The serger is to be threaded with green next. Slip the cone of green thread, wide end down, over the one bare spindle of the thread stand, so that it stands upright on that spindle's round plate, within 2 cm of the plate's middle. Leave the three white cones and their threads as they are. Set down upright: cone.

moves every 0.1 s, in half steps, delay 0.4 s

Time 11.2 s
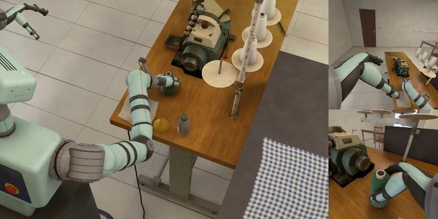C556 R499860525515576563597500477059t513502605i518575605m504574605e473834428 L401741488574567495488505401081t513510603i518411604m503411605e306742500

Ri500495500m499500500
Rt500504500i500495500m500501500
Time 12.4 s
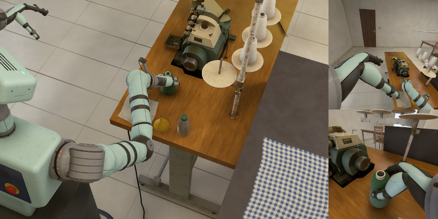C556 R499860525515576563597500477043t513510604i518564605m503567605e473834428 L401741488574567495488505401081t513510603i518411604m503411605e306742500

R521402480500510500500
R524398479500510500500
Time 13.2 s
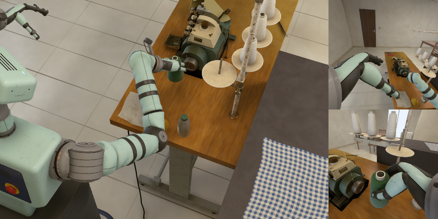C556 R507827519521576561594500467043t513509605i517564605m503566605e485822430 L401741488574567495488505401081t513510603i518411604m503411605e306742500

R538400471500514500500
R539402472498514499500
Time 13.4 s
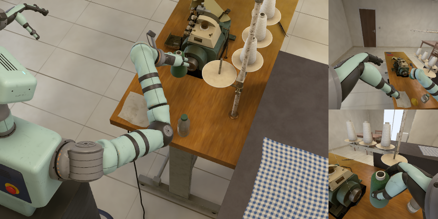C556 R510817516525576560592500462043t513509605i517563605m503566605e490814431 L401741488574567495488505401081t513510603i518411604m503411605e306742500

R542406471498514499500
R550410469500514500500
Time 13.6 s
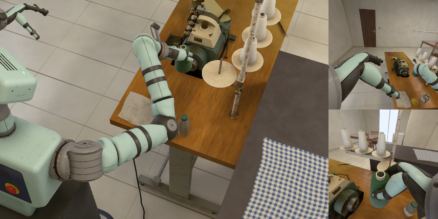C556 R514806513529576559590500456043t513509605i517563605m503566605e494806432 L401741488574567495488505401081t513510603i518411604m503411605e306742500

R560418468500512500500
R568436470500510500500
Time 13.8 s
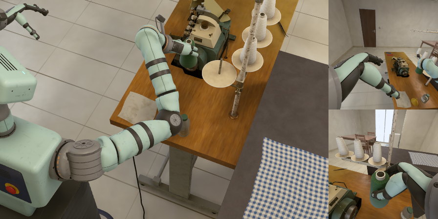C556 R519795510532576557587500451043t513509605i517563605m503566605e498798432 L401741488574567495488505401081t513510603i518411604m503411605e306742500

R578460473500508500500
R571484481501506498500
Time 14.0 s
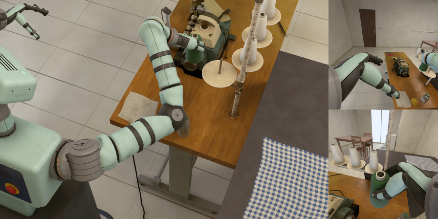C556 R524785507535576555585500447043t513509605i517563605m503566605e500789432 L401741488574567495488505401081t513510603i518411604m503411605e306742500

R551502488
R527506493
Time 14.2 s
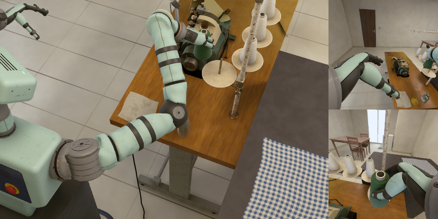C556 R531777504537576553582500443043t513509605i517563605m503566605e501783431 L401741487574567495488505401081t513510603i518411604m503411605e306742500

R509502496
hold
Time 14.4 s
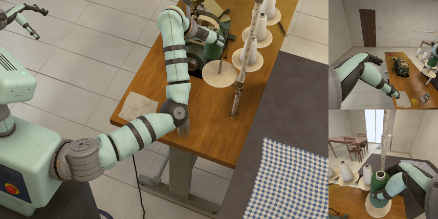C556 R540774501538577552581500441043t513509605i517563605m503566605e502781430 L401741487574567495488505401081t513510603i518411604m503411605e306742500

hold
R497496498
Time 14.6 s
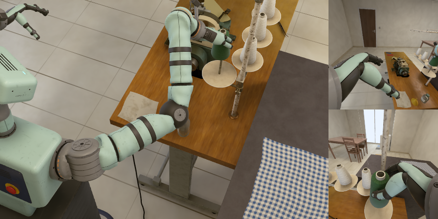C556 R545775501538576552580500440043t513509605i517563605m503566605e501783430 L401741488574567495488505401081t513510603i518411604m503411605e306742500

hold
hold
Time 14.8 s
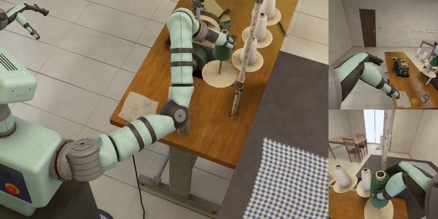C556 R546776501539576552580500440043t513509605i517563605m503566605e501784430 L401741488574567495488505401081t513510603i518411604m503411605e306742500

R495496497
hold
R497494498
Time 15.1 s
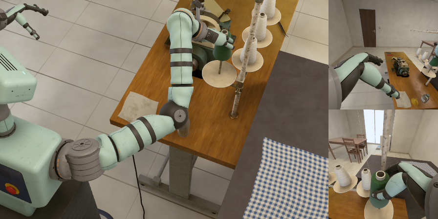C556 R546776501539576552580500440043t513509605i517563605m503566605e501784430 L401741487574567495488505401081t513510603i518411604m503411605e306742500

hold
hold
R500508496
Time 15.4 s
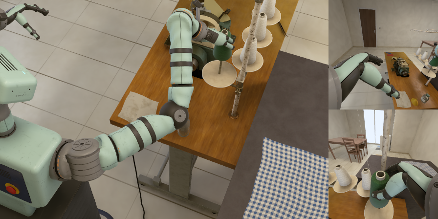C556 R546776501539576552580500440043t513509605i517563605m503566605e501784430 L401741488574567495488505401081t513510603i518411604m503411605e306742500

R501522494501500503500
R500528496e501518494
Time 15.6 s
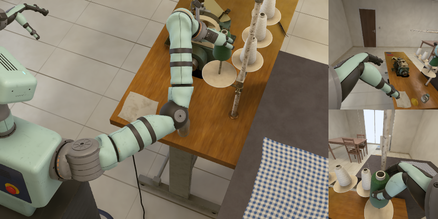C556 R546775501539576552580500440043t513509605i517563605m503566605e501784430 L401741487574567495488505401081t513510603i518411604m503411605e306742500

R499532497501500503500
R499542497
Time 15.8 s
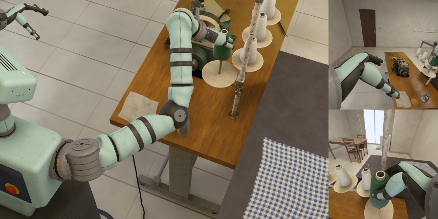C556 R546775501539576552580500440043t513509605i517563605m503566605e501784430 L401741487574567495488505401081t513510603i518411604m503411605e306742500

R498552496501500503500
R497558498
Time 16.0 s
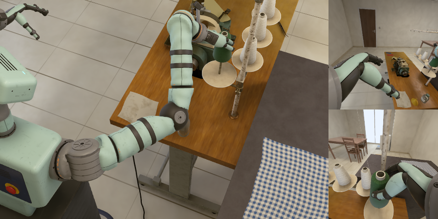C556 R546778500538576552580501440043t513509605i517563605m503566605e502786430 L401741488574567495488505401081t513510603i518411604m503411605e306742500

R497558498
R499548497
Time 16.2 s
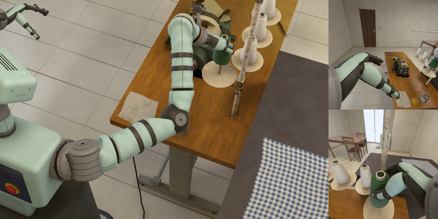C556 R546782500538576552580501440043t513509605i517563605m503566605e502788429 L401741487574567495488505401081t513510603i518411604m503411605e306742500

R499534497
R497520498
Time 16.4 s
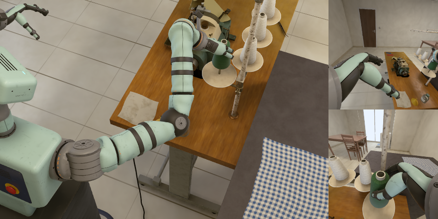C556 R546788500537577553580502440043t513509605i517563605m503566605e502792428 L401741487574567495488505401081t513510603i518411604m503411605e306742500

R497510498
R497504498
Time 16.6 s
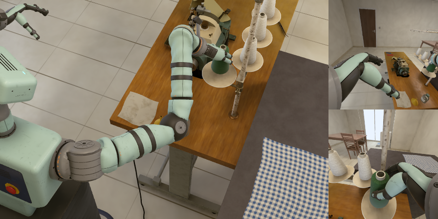C556 R546795500537577553580503440043t513509605i517563605m503566605e501797427 L401741488574567495488505401081t513510603i518411604m503411605e306742500

hold
hold
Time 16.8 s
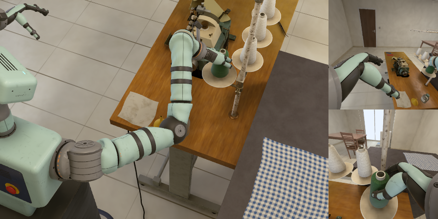C556 R547800500537577553580503440043t513509605i517563605m503566605e501800426 L401741488574567495488505401081t513510603i518411604m503411605e306742500

hold
Rt500512499i500493499m500496500
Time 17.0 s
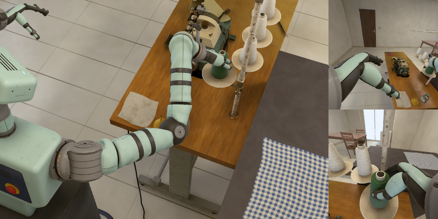C556 R546801500537577553580503440043t513509605i517563605m503566605e500801426 L401741487574567495488505401081t513510603i518411604m503411605e306742500

R498498499t500499500i500499500m500499500
Ri500501500m500501500
